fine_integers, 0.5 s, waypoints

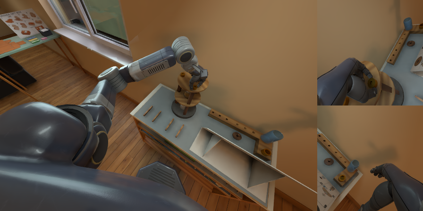R 392 -572 301, 0 0 -100, 100 0 0, 96, tips 15 -12 123, 21 106 124, 4 106 125, -13 107 122, -28 104 102. L 547 7 323, 0 0 -100, -74 67 0, 15, tips 14 -25 124, 16 -67 126, 7 -44 69, -10 -42 62, -21 -41 56. Base. Head 23 55. Camera 100 27 723, 53 23 -82, 39 -92 0
39194,-57242,30057,-22195,-22193,1,9600,1495,-1205,12306,2111,10565,12424,395,10633,12532,-1254,10669,12163,-2814,10436,10223,54661,695,32301,12762,-28688,-7,1538,1365,-2520,12448,1589,-6674,12555,672,-4443,6932,-984,-4158,6180,-2119,-4078,5566,0,0,0,4031,9585

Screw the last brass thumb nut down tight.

39217,-57236,30046,-22196,-22195,16,9600,1492,-1200,12307,2112,10562,12425,393,10631,12533,-1256,10666,12164,-2816,10434,10224,54670,689,32300,12759,-28686,-3,0,1114,-3925,12158,1786,-5253,12249,664,-4453,6871,-996,-4155,6099,-2084,-4081,5574,-12,-14,-3,4025,9587
